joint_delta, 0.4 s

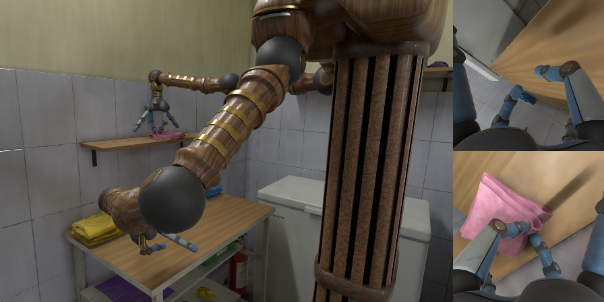R joints -3 86 -56 22 57 -98 21, 927 -70 439, -1 0 -100, 100 0 -1, 11, tips 0 -15 179, 146 0 157, 0 15 179, -146 0 158. L joints 94 56 -117 103 96 -64 -84, 474 285 110, 0 -71 -71, 0 71 -71, 40, tips 0 29 179, 145 0 159, 0 -30 179, -146 0 158. Torso joints 523. Base. Camera -211 897 592, 56 -81 -17, -82 -58 3

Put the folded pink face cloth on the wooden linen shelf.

R504498501511500496504489t500507500i499500500m500490500r500500500 L500500500500500500500499i501500499m500499499r500500500 B500500500
